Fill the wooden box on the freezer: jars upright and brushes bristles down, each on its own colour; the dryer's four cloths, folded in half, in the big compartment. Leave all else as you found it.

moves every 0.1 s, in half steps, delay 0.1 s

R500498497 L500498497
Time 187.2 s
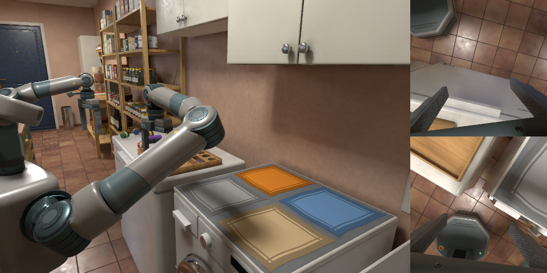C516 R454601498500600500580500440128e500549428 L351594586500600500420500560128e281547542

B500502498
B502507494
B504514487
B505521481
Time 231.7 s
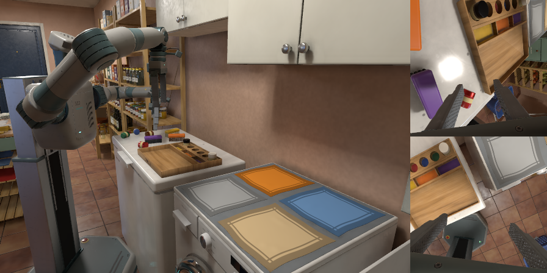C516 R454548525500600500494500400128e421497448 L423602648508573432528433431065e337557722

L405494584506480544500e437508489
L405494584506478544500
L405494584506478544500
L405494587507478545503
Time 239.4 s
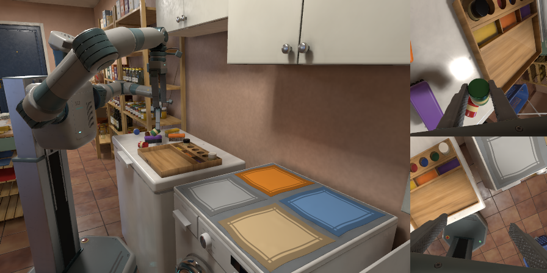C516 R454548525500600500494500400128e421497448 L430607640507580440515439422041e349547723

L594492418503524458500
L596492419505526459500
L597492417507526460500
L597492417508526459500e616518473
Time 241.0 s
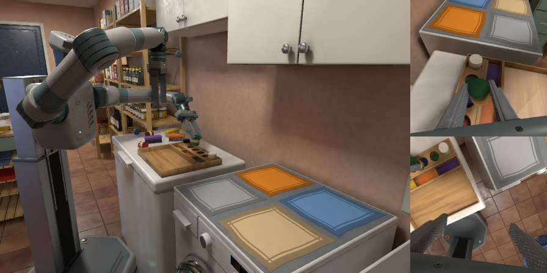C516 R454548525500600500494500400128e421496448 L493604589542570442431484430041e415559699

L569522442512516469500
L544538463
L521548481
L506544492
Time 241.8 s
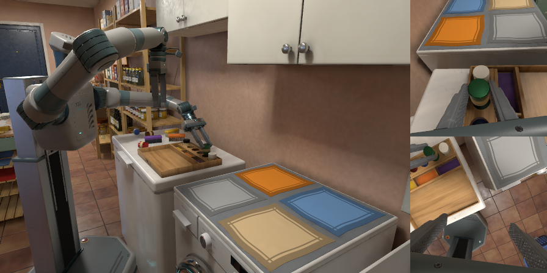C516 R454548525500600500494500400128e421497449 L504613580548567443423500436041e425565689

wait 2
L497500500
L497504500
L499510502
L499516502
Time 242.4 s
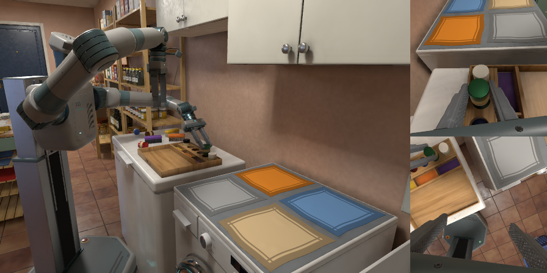C516 R454548525500600500494500400128e421497449 L504614580548567443423500436041e425565689

L499520502
L497522500
L496522499
L497522500
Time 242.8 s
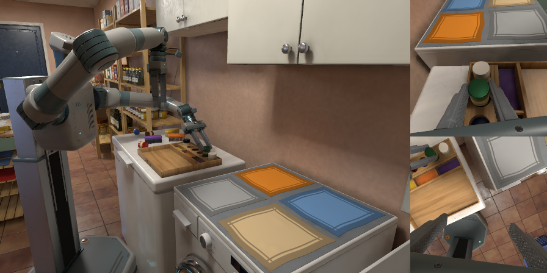C516 R454548525500600500494500400128e421497449 L504617580548567443423500436041e425567689

L500520500
L498514499
hold
hold
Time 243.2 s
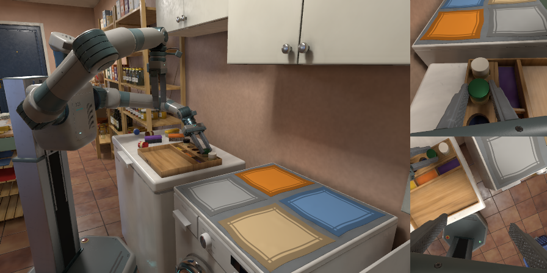C516 R454548525500600500494500400128e421497449 L504620580547567443423500436041e424569689

hold
hold
L498498499500500500512
hold
hold
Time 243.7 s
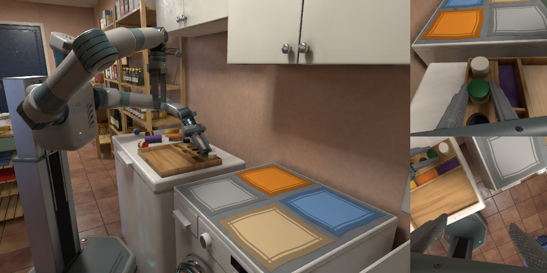C516 R454548525500600500494500400128e421497449 L504621580547567443423500436043e424569689

hold
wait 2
L497488500e501492498
L496478502e500482503
L493456507
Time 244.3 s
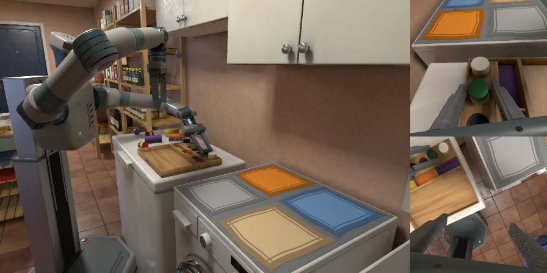C516 R454548525500600500494500400128e421497449 L504620580547567443423500436053e424569689

L487438511
L480424518499498502500
L472422524496494505500
L457438538492488514500
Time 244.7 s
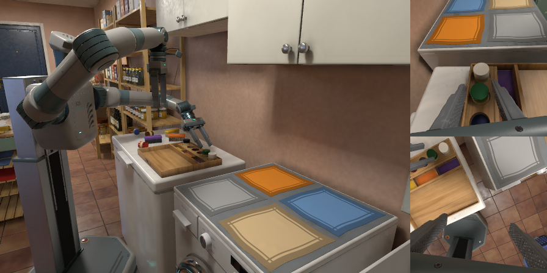C516 R454548525500600500494500400128e421497449 L502611583548567443424499435053e423564691

L445458552486482522500
L434478561483476530500
L431488564481474533503
L430494563481472533500e432488552
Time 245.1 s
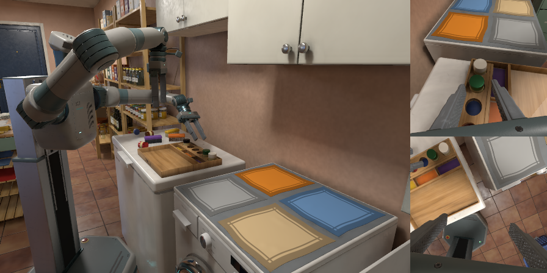C516 R454548525500600500494500400128e421497448 L494605591545569443432486428053e416561698

L430498563481472533500e433482548
L430498563483472534500e432482547
L430498563483472534500
L430496563484472533500
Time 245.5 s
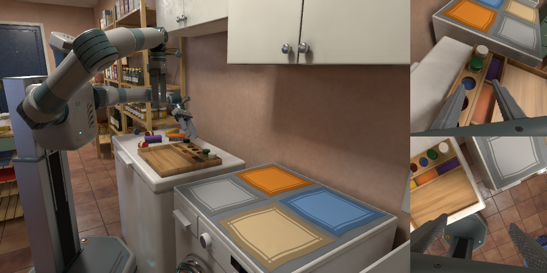C516 R454548525500600500494500400128e421497449 L483604601541571443448467421056e405558706

L430496563484472533503
L430496563485472534500
L430496563485470534500
L430496563485470534500
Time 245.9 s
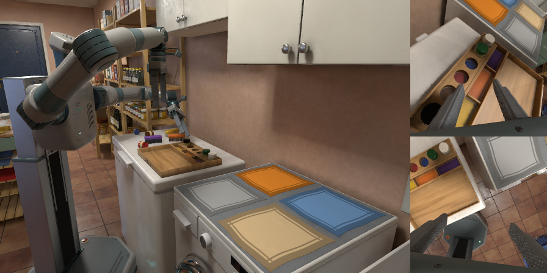C516 R454548525500600500494500400128e421497449 L472604612538573443469452418059e392556713

L430498563485470534500
L430498563485470534500
L430498563487470532500
L430496563488470533500
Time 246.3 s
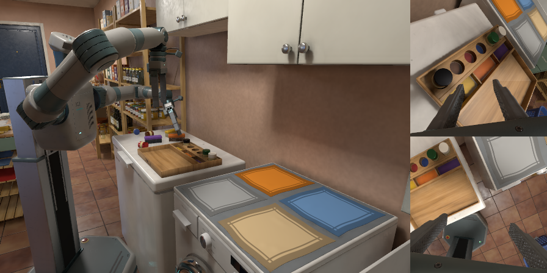C516 R454548525500600500494500400128e421497449 L461604622534574442493441419059e378554718

L430496563488470533503
L430496563488470533500
L430498563488470533500
L430496563488470533500
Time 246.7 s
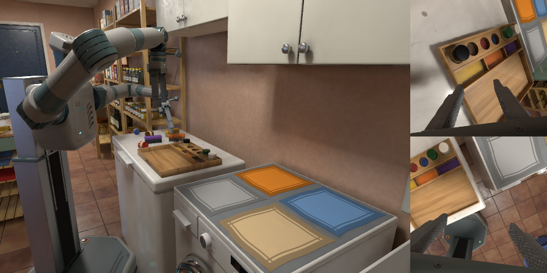C516 R454548525500600500494500400128e421497449 L450604633530576443517436425062e364551722

L430496563488470533500
L431496564490470535500
L431498564490468535500
L431496564491468533500
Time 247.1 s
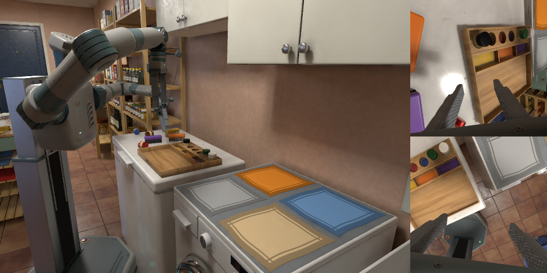C516 R454548525500600500494500400128e421497449 L440603643525578442541437434062e349548723

L430496563491468533503
L430496563491468533500
L430496563493468534500
L430496563493468534500
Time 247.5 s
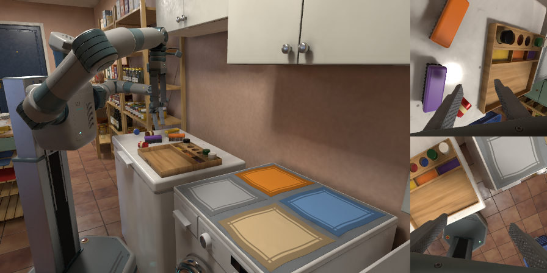C516 R454548525500600500494500400128e421497449 L429603653522579442563444447065e336545722

L431496564493470534500e437484489
L431496564493468534500e441484487
L430496563494468533503e445484485
L429498564495468534500
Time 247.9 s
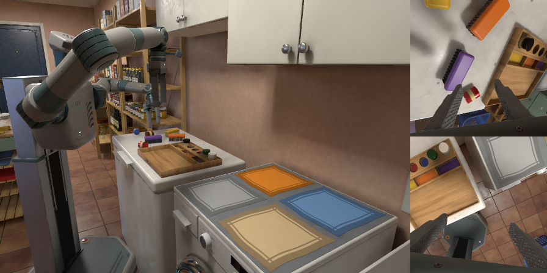C516 R454548525500600500494500400128e421497448 L418603664517580442581455462065e325542720

L430496563495468534500
L430496563495468534500
L430496563495468534500
L430496566497468532500
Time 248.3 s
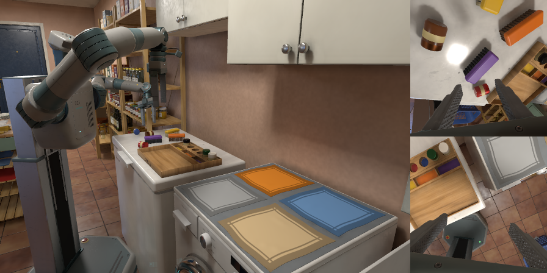C516 R454548525500600500494500400128e421496448 L407603674513581442593470479068e315538717

L429498567498466533500e460476481
L427500573498466533500e462474480
L427504578498466530500e461474479
L429508582497466525500e464474479
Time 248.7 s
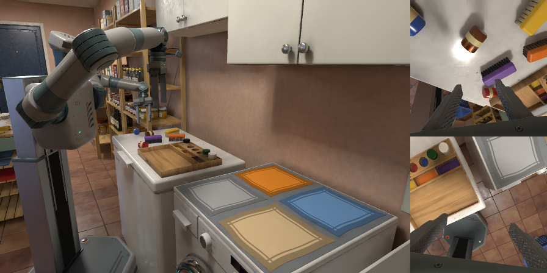C516 R454548525500600500494500400128e421497448 L396603686509581443599488498068e308533713

L431512586499468519500e464478479
L437518587501470513500e467486481
L442520587501472508500e470494483
L448524586501474506500e477500488
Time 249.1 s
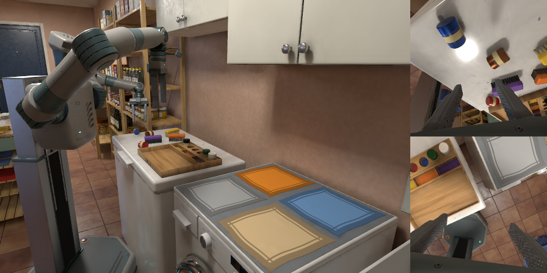C516 R454548525500600500494500400128e421497448 L386605699511582443599498516068e301530710

L451526585500476503500e480504490
L452526586502476501500e483508493
L455524583500478500500e486512495
L462520569500482500500e488514496
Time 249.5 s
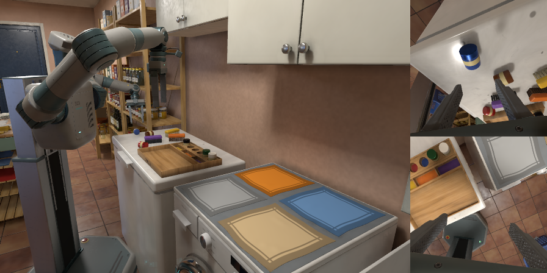C516 R454548525500600500494500400128e421497448 L378610714517582445596500529068e297530708

L470514548500486500500
L483508527
hold
hold
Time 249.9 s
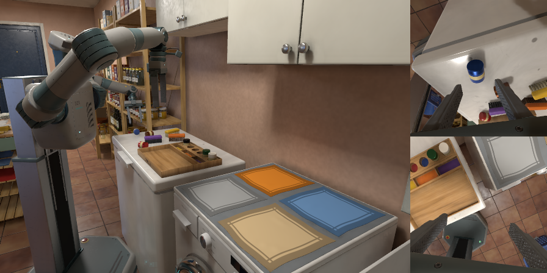C516 R454548525500600500494500400128e421497448 L374612721521581446593500536068e296532707

hold
hold
L497504498
L498510496
L499526494
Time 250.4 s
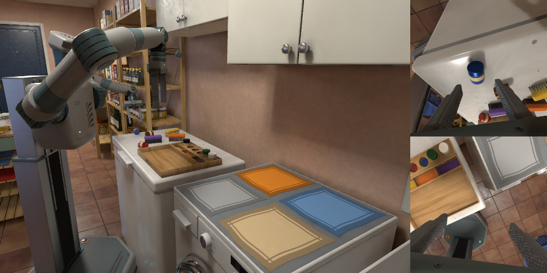C516 R454548525500600500494500400128e421497448 L374613722521582446593500537068e296532707

L500538493502500501497
L500548490
L500552490
L499554492e507524507
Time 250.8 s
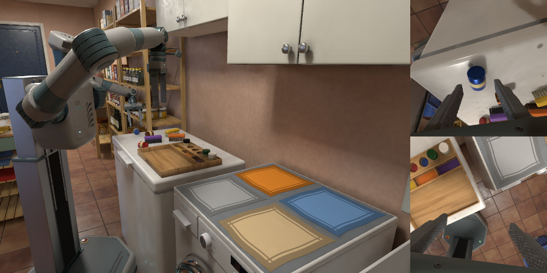C516 R454548525500600500494500400128e421497448 L374619721521582446593500537065e296533708

L499552492503500500497
L499544494
L499530494
L498516496
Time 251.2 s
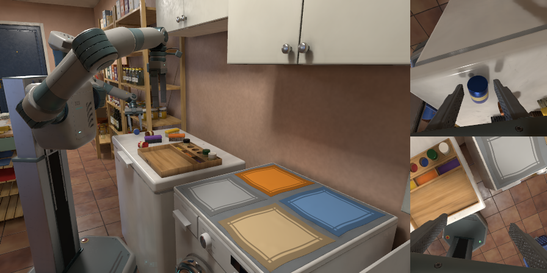C516 R454548525500600500494500400128e421497448 L374627720521582447593500536062e297537709

hold
hold
hold
hold
L498498499500500500496
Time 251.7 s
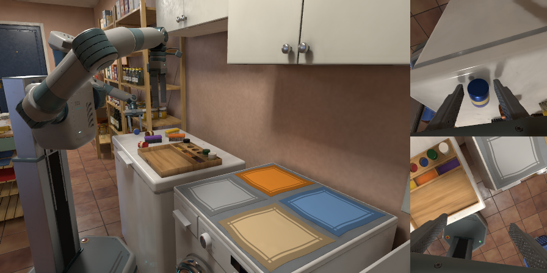C516 R454548525500600500494500400128e421497448 L374629720521582447593500537062e298537709

hold
L498498499500500500496
hold
L498498499500500500496
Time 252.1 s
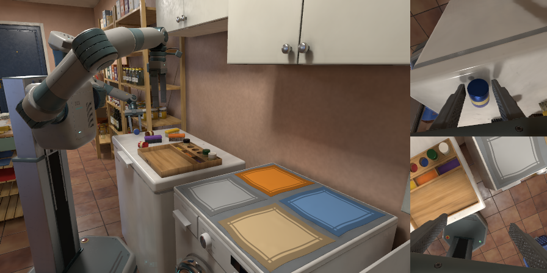C516 R454548525500600500494500400128e421497448 L374629720521582447593500537054e298537709

hold
L500498497500500500496
hold
L498498499500500500496
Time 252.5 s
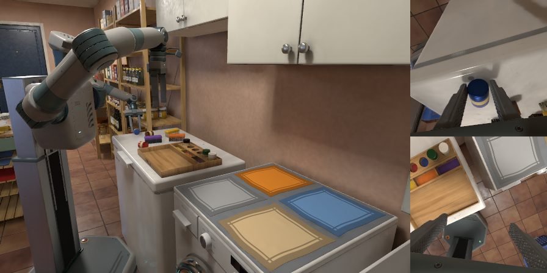C516 R454548525500600500494500400128e421497448 L374629720521582447593500537046e298537709

hold
L497498498500500500496
hold
hold
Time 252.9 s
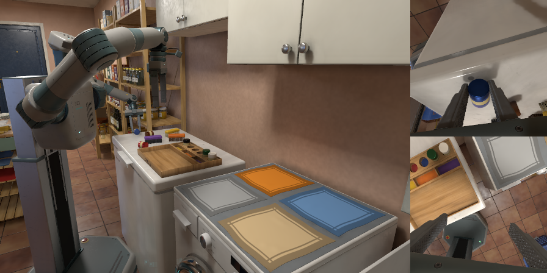C516 R454548525500600500494500400128e421497448 L374629720521582447593500537041e298537709

hold
L498498499500500500496
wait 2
L498488499
L498474499
L500450497
L500428493e490476490
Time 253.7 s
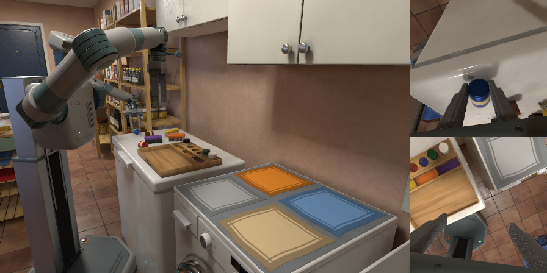C516 R454548525500600500494500400128e421497448 L374628720521582447593500537041e298537709

L511416478500506500500e490476490
L522416459498512499500e501476496
L538432434498522499500e520480507
L551452413496528499500e531490515
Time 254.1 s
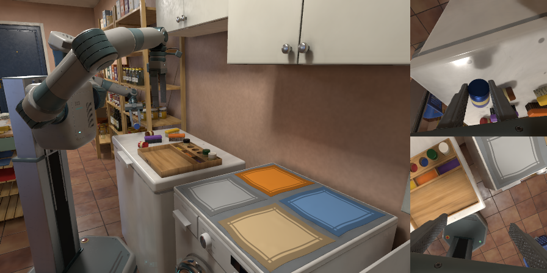C516 R454548525500600500494500400128e421497448 L376616717519583447594500534041e296532707

L561466399496534499500e547498524
L565474394495536496500e552508528
L567480393494538491500e558514529
L572482394496538485500e558524529
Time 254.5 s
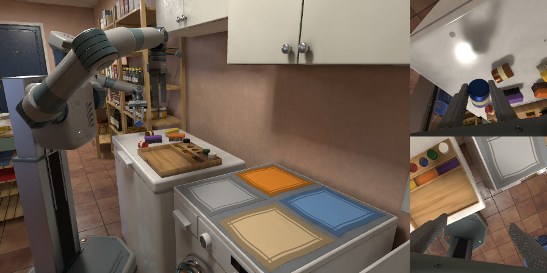C516 R454548525500600500494500400128e421497448 L385610703510582443598500518041e302531710

L572486401496538478500
L571486408498536472500
L569490419498536469500
L567490428499534464500
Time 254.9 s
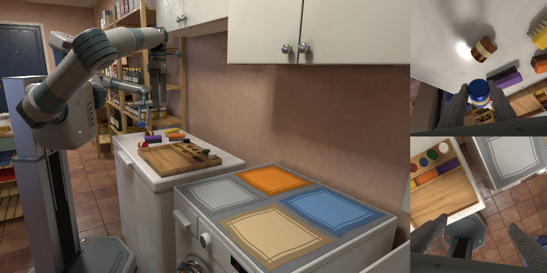C516 R454548525500600500494500400128e421497448 L397608687506580440599491497041e310535715

L565492434500532463500
L563494437501530464500e538530515
L563494437503530462500e541532515
L563494437503530462500e544528514
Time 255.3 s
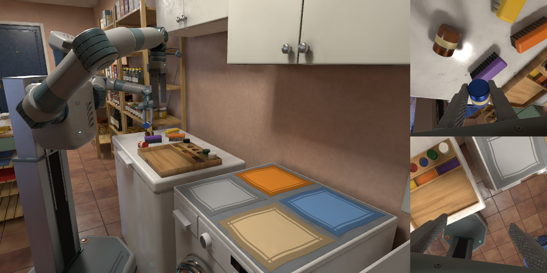C516 R454548525500600500494500400128e421497448 L408607676510579439594472479041e317539717

L563494437503532462500e548528515
L560494437504532464500
L562494439505530462500
L562494439505530462500
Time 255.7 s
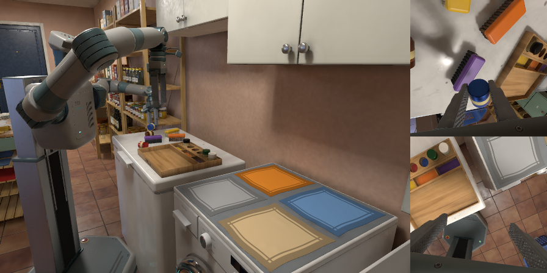C516 R454548525500600500494500400128e421496448 L418607666515577438581455463041e324544720

L562494439505530462500
L562494439505530462500
L562494439507530460500
L562494439508528461500
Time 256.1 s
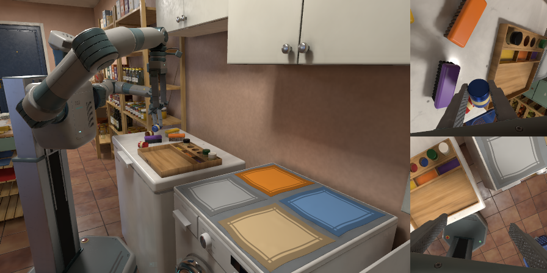C516 R454548525500600500494500400128e421496448 L428606657520576438562441449041e333546721

L562494439508528461500
L560494437508528461500
L562494439510528463500
L562494439510528463500
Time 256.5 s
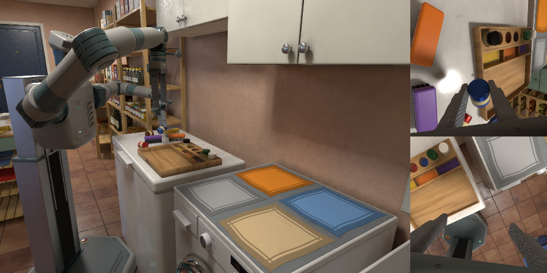C516 R454548525500600500494500400128e421496448 L439606647526574437540433437041e343548723

L563492437510528463500
L563492437511528461500
L562492439511528461500
L560494437513528462500
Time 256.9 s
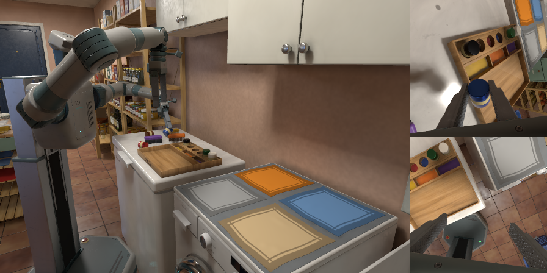C516 R454548525500600500494500400128e421496448 L449605638531571437515431429041e355549722

L560494437513528462500
L562492439513526462500
L562492439514526461500
L562492439514526461500
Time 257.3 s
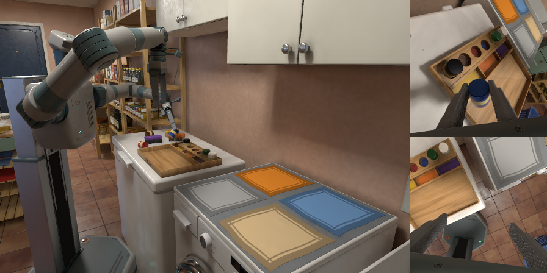C516 R454548525500600500494500400128e421496448 L459605628536569437489436424041e367551721

L562494439514526461500
L562494439515526462500
L562494439515526462500
L562492439515524462500e581508470
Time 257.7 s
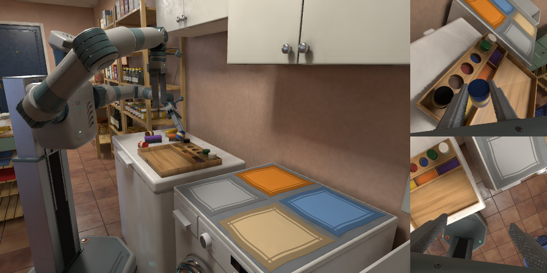C516 R454548525500600500494500400128e421496448 L469604619541566437465447423041e379554718

L562492439517524460500
L560492437518524461500
L560492437518524461500
L562492439518524461500
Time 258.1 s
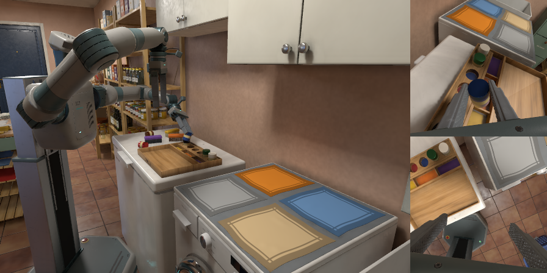C516 R454548525500600500494500400128e421497448 L480604609545563437445464425041e391555714

L562494439518522461500
L561496440520522462500
L555508444517520466500
L548522451517518470500
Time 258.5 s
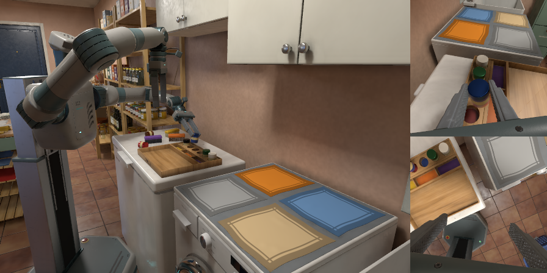C516 R454548525500600500494500400128e421496448 L490603600550559437430484430041e402557708

L532540466511512478500e541520471
L517548480
L504544491
L498532496
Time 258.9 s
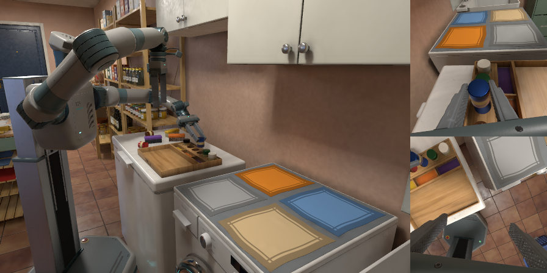C516 R454548525500600500494500400128e421497449 L497608593553557437424499436041e409560703

hold
hold
L498502499
hold
